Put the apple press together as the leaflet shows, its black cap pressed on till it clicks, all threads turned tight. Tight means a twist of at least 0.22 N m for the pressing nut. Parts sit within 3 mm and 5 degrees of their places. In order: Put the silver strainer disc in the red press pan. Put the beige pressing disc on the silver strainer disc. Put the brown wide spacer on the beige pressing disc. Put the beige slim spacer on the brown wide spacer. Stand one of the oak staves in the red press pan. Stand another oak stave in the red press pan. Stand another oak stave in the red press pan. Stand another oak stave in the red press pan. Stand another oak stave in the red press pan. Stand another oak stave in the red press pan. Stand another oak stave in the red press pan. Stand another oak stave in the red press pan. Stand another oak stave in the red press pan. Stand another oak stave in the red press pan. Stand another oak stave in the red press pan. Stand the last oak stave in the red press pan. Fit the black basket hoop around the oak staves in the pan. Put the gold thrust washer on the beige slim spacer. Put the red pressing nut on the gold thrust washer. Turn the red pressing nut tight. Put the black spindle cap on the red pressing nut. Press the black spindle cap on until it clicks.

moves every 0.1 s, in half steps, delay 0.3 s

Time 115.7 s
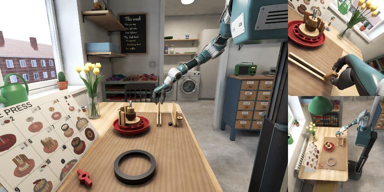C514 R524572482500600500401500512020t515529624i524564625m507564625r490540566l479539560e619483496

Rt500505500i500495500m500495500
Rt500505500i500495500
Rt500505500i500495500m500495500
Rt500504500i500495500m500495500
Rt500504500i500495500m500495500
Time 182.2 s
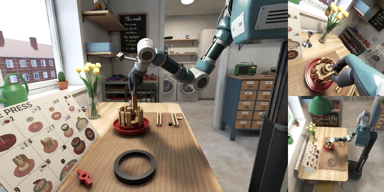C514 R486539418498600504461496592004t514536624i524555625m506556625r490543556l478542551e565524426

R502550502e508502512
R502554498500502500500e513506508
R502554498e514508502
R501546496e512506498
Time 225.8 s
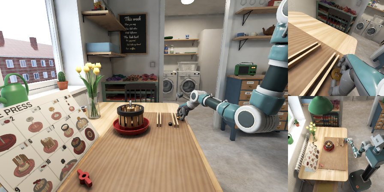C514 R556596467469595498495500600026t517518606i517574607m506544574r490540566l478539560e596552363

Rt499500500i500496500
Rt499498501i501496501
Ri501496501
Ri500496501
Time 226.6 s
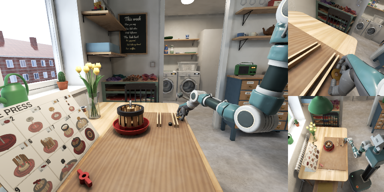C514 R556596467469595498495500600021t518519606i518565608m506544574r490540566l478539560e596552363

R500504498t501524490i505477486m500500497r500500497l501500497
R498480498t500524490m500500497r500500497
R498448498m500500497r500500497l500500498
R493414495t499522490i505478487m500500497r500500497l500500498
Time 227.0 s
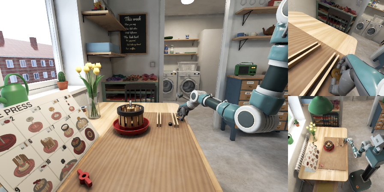C514 R556596467469595498495500600018t519522607i517566608m506544571r490540563l479539557e596552363

R486400489t499517493i504481490m500500497l500500498
R466406482t498515493i503482491m500500497r500501497l500501498
R445422475t498517492i503480489m500500497l500501498
R424442467t499520491i502478487m500500497l500501498
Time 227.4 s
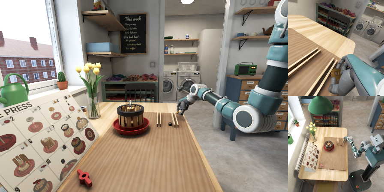C514 R555583466469595498495500600017t519523608i517566608m506544567r491540560l479539554e595552363

R413456463t500522490i504476485m500501498r499501498
R407466460t503523489i496477484l500501499
R407468460t504520490i500477485m500501499r499501499
R408470458t504520490i503478486r500502499l500501499
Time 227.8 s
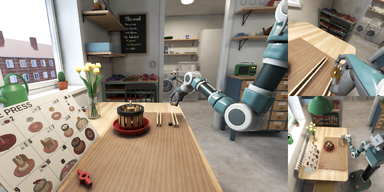C514 R542568461469595498495500600016t515524607i524566609m506544564r491541557l479540552e587550363

R409470461t502516492i502482490m500501498l500501499
R409470461t501514493i501483491
R409468461t501516492i502481489m500500499
R410468459t501519491i505480488m500500501
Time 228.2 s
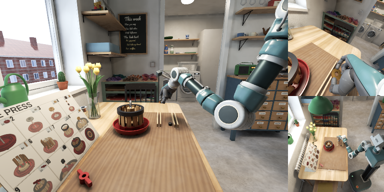C514 R519561451470595498495500600017t518523608i518566609m506545562r490543556l478542551e572545358

R410468459t501521489i505478486
R409468461t501523488i506476485m500500501
R411470461
R423472465
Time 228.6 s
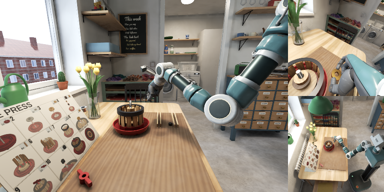C514 R501556444470595499495500600018t519523608i517566609m506545562r490543555l478542550e563541355

R436476469
R463484482
hold
R502498498
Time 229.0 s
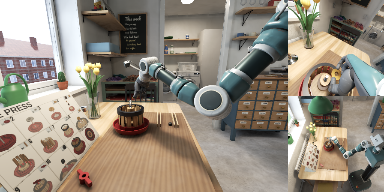C514 R481549435470595499495500600018t519523608i517566609m506545562r490543555l478542550e551532353

Rt499522489i505477486
Rt498517491i504481489m500500499
R500498498t498512493i503485492r499501499
Rt498510494i503487493
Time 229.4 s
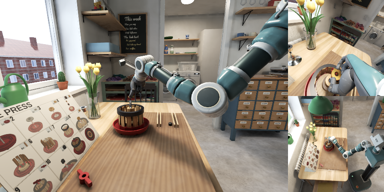C514 R480549435470595499495500600018t519523608i517566609m506545562r490543555l478542550e550531353

hold
Rm500500501
Rr500500501
hold
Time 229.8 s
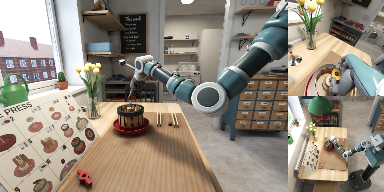C514 R479549435469595499495500600018t518523608i518566609m506545561r489544555l478542550e550531353

hold
R499512492t500508496i501489495
R496526487502500500500t499506496i500490495
R498532489t499505497i500491496
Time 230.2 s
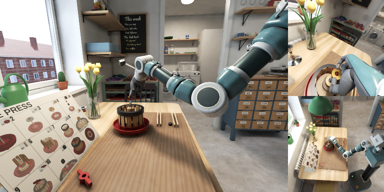C514 R479549435469595499495500600018t517524608i519567609m506545562r490544556l478542550e550531353

R501530496
R504534501501500506500t499504497
R504538501500500512500
R504540499
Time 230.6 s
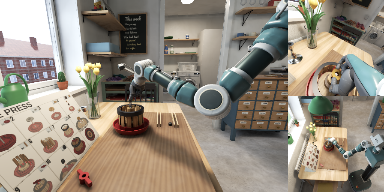C514 R478554433469595499495499600018t517524608i517567609m506545562r490544556l478542550e552533352

R504538499499500504500t499505496i502490495l500500501
R504524501t499504497i502491496
Rt499503497
Rt498504497
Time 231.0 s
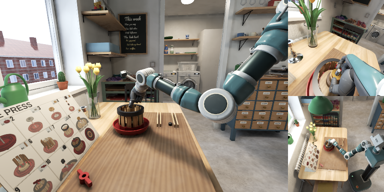C514 R478564433464593499495499600018t517523607i517567609m506545562r490544556l478542550e556536351

R502504498t498506497i501490496
Ri501489496l501500500
Rt499508497i502488495
Rt499506497i502490496
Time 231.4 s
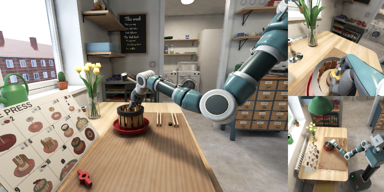C514 R478564433464593499495499600018t518523607i518567608m506545562r490544556l478542551e556536351

Rt500502499i501497499l499500500
Rt500499500i499500500
Rt499498500i499501500
Rt499497500i499502500
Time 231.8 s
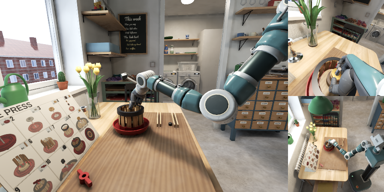C514 R478564433464593499495499600018t518523607i518567608m506545562r490544556l478542551e556536351

Rt499497500i500503500
Rt498494500i499508500m500499502r500499501l501500501
Ri499509500m500499505r501497503l501499503
Rt497495500m500499506r500498504l502498505
Rt497496500i500502500m500500506r500498506l501499503
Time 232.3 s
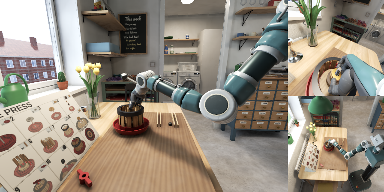C514 R478564433464593499495499600021t518521606i517568608m506545562r490544556l477542551e556536351

R502496498t499500500i500499500m500500506r500499505l501498505
R502478498t500503500m500499505r500500504
R502460498m500499504r500500502
R502450498t501502500r500500502l500500502
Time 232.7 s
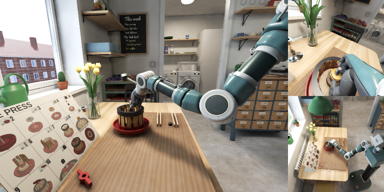C514 R478565433464593499495499600030t516516607i516577608m506544568r490541560l478540555e556536351

R502454498
R502470500
Rr500500501
Rl501500500
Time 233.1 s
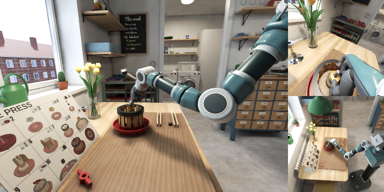C514 R478559433464593499495499600026t516518607i516575608m506543574r490541564l478539559e555535351

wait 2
Rt500499504i499503506
Rt501491512i498512514
Rt501481517i499523516
Rt497473512i500525509
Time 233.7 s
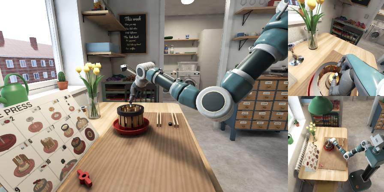C514 R478555433464593499495499600026t516518607i516575608m506543574r490540566l479539559e553534351

Rt498478504
Rt499488499i501507499
Rt500495499
hold
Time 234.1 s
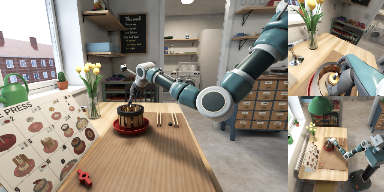C514 R478555433464593499495499600055t517501624i514598624m506543574r490541566l479539559e553534351

hold
hold
hold
hold
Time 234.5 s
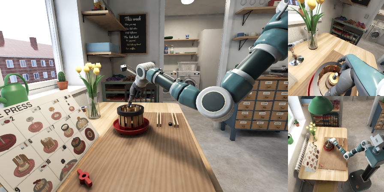C514 R478555433464593499495499600072t515487623i515605623m506543574r490540566l479539559e553534351

R503470496t500501500i500496501
R501448492t500506502i500487502
R496452475502490498500t500511502i500482502
R489476458505480495500t500515501i500485501
R482500440507472495500i500488500
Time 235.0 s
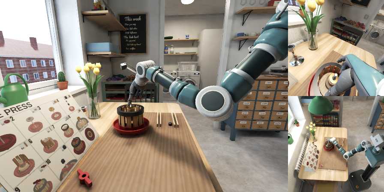C514 R478550433464593499495499600068t515489623i515601625m506543574r490540566l479539559e552533350

R477518429507468495500t500509499i500489500
R476526423505464493500t500509500i500489500
R478524425505464493500t500512500i500495500e530524501
R478524425507466493500t500512500i500496500e539530523
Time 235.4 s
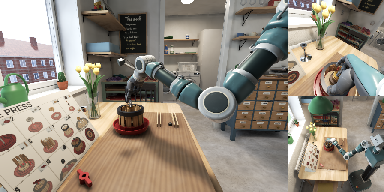C514 R475548423467594497479496598045t515504625i515584626m506543574r490540566l479539559e553533348

R478526425507466493500t500499500e541530535
R476526423505466495500t500502500i500491499m500500499r500500499l500500499e534522540
R476526425505464495500i500499500m500501500r500499500l500500501e529516545
R476526423505464493500t500505500l500500501e522510548
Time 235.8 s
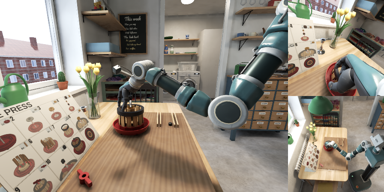C514 R469555405475597494451493587029t515516625i515575626m506543574r490540566l479539559e562540349

R476526423505466493500t500502500i500501500m500500501l500500501e514506551
R476524425505466495500t500503500i500501500e508500550
R478526425505464495500r500501500e500496535
R478524425507464495500e490492511
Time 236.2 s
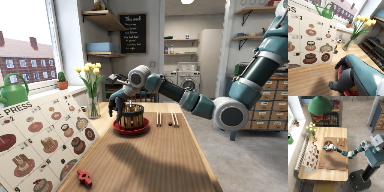C514 R464560390481598493433492573027t515517625i515574626m506544574r490540566l479539560e566543356

R476524423507466495500e483492495
R474524423505466493500
R476524423505466493500
R476524423505466495500
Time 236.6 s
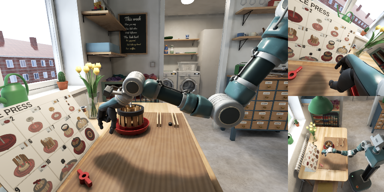C514 R459566374488599494415493553025t515519625i516574625m506543575r490540566l479539560e567542362

R476524423507466495500
R478524423507464495500
R478524425505466495500
R483530442505474495500
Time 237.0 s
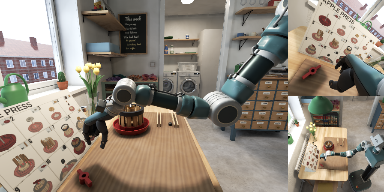C514 R454572358495600496405496530025t515519625i516574625m506543575r490540566l479539560e562540359

R490534462503482496500
R497522481
R501506494
R502500498
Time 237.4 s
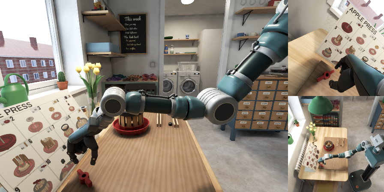C514 R449579344500600500400500508025t515519625i516574625m506543575r490540566l479539560e556536356

hold
R502498498
hold
hold
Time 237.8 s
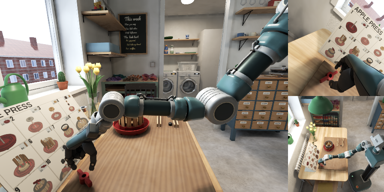C514 R449581343500600500400500506025t515519625i516574625m506543575r490540566l479539560e555535355

hold
hold
hold
R502498500
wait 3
R502518500502496500500
R500538502502492500500
R500544502500494500500
R500536498
R503522496
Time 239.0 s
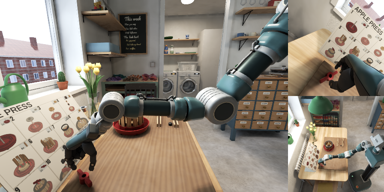C514 R449583343500600500400500505025t515519625i516574625m506543575r490540566l479539560e555535355

hold
hold
Rt500503500i500497500
Rt500505500i500495500
